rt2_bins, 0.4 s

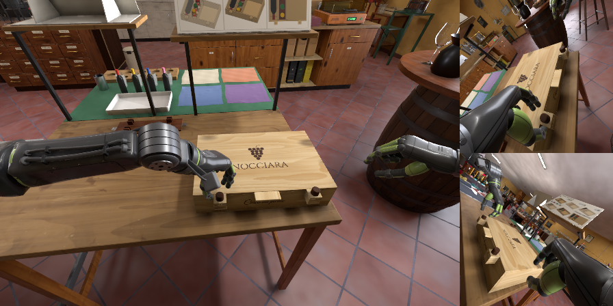R 420 -414 176, 39 41 -83, 58 59 56, 14, tips 15 26 124, 15 67 126, 6 43 74, -10 40 66, -21 39 60. L 422 -13 135, -1 -2 -100, -66 75 0, 40, tips 15 -19 124, 24 -75 126, 6 -75 125, -10 -40 66, -22 -39 59. Base. Head -6 42. Camera 105 -11 545, 74 -8 -67, -10 -99 0

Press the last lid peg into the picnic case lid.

0 128 128 128 128 128 128 216 128 128 128 128 128 128 128 128 128 128 128 128 128 128 128 133 152 158 111 127 146 147 128 128 128 128 128 128 128 128 128 128 128 128 128 128 128 128 128 128 128 128
